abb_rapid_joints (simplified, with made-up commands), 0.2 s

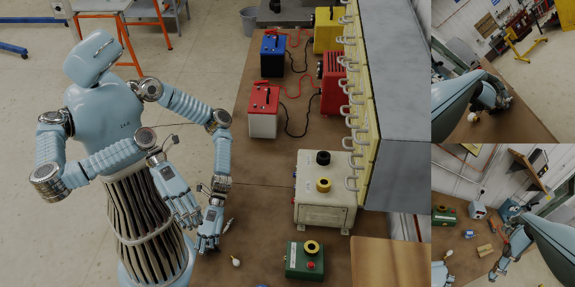R joints 91 39 -66 106 -130 91 -97, 556 34 347, 0 0 -100, 100 0 0, 108, tips 16 23 126, 25 155 127, 7 155 127, -11 156 122, -28 156 103. L joints 28 47 -43 92 75 -38 -30, 500 98 18, 0 -1 -100, -57 82 -1, 8, tips 16 -77 126, 25 -101 127, 7 -102 127, -9 -62 69, -20 -61 60. Torso joints 522. Camera 1280 -236 1283, -65 36 -67, 56 82 -10
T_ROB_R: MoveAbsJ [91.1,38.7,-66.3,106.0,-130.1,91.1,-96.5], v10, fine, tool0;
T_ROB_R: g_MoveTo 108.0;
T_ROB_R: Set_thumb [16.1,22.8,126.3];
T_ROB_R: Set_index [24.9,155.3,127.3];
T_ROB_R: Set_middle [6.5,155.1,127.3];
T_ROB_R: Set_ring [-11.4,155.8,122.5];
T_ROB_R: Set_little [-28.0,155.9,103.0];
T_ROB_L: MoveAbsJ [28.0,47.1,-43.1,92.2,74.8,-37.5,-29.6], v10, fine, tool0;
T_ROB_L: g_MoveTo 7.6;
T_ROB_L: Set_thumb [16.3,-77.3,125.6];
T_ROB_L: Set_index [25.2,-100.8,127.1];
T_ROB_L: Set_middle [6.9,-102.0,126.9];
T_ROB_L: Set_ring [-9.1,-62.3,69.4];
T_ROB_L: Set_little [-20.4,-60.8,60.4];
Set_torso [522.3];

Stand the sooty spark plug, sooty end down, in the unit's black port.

T_ROB_L: MoveAbsJ [27.7,47.8,-42.6,93.5,74.3,-37.5,-28.3], v40, fine, tool0;
T_ROB_L: g_MoveTo 0.0;
T_ROB_L: Set_thumb [17.2,-82.4,123.8];
T_ROB_L: Set_index [24.8,-98.2,126.6];
T_ROB_L: Set_middle [6.8,-99.6,126.3];
T_ROB_L: Set_ring [-9.1,-62.3,65.4];
T_ROB_L: Set_little [-19.4,-60.8,56.4];
